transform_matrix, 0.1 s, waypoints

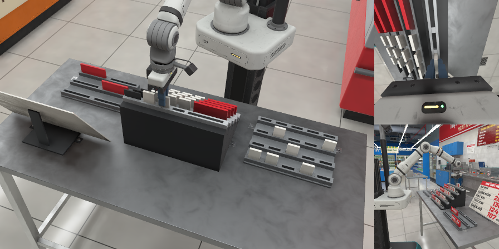R 665 171 203, 1 0 -100, 94 34 1, 7. Base. Camera 1303 768 957, -56 -44 -70, -64 77 3
matrix: -0.337 0.941 0.009 0.665 0.941 0.337 0.000 0.171 -0.004 0.009 -1.000 0.203; gripper: 0.007
base: 0.000 0.000 0.000

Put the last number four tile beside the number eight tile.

matrix: -0.341 0.940 0.001 0.665 0.940 0.341 0.003 0.172 0.003 0.002 -1.000 0.202; gripper: 0.020
